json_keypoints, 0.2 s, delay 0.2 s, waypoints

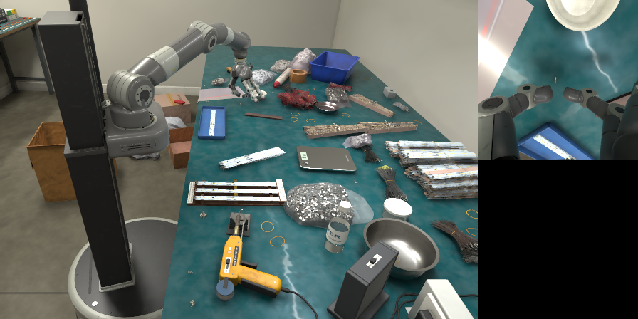R 626 493 44, 4 -7 -100, 54 -84 8, 14, tips 0 -20 158, 30 122 159, 0 18 160, -30 122 159. Base. Camera 40 -1093 727, 30 79 -54, 95 -32 5
{"arm": {"points": [620.8, 501.7, 164.0, 616.9, 507.6, 43.0, 635.5, 478.8, 45.8], "thumb": [0.0, -20.0, 157.6], "index": [30.3, 122.4, 159.1], "middle": [0.0, 17.6, 160.0], "ring": [-30.3, 122.4, 159.1]}, "base": [0.0, 0.0, 0.000]}

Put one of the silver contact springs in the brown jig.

{"arm": {"points": [620.8, 501.7, 134.0, 617.8, 506.2, 13.1, 634.6, 480.1, 15.7], "thumb": [0.0, -18.5, 157.6], "index": [30.3, 122.9, 158.1], "middle": [0.0, 15.6, 159.5], "ring": [-30.3, 122.9, 158.1]}, "base": [0.2, 0.0, 0.000]}
